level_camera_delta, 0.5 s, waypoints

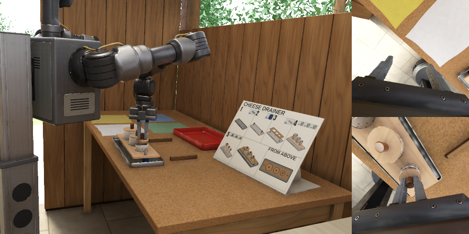R -122 350 1323, 0 100 0, 100 0 -5, 17. L -471 256 1861, 0 100 0, 79 0 -61, 80. Base. Camera 458, 1 19 98, 100 -6 0

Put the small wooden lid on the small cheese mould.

R499512500499500500494 L500500500500499500500 B500500500
